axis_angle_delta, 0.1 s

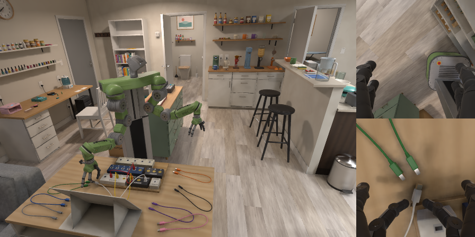R 283 -523 828, -6 -4 -100, -55 83 0, 126, tips 18 -83 143, 18 82 143, -18 19 147, -18 -20 147. L 362 385 901, 0 0 -100, 0 -100 0, 126, tips 18 74 147, 18 -74 147, -18 -74 147, -18 74 147. Base. Camera 1510 -673 1775, -73 54 -43, 61 79 -4

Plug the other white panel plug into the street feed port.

right position: 0.6 0.4 -2.2; rotation: -0.38 0.72 0.58 1.4; thumb: 0.0 0.0 0.0; index: 0.0 0.0 0.0; middle: 0.0 -0.1 -0.1; ring: 0.0 0.0 0.0
left rotation: -0.85 -0.49 0.20 0.1
base: 0.0 0.0 0.0
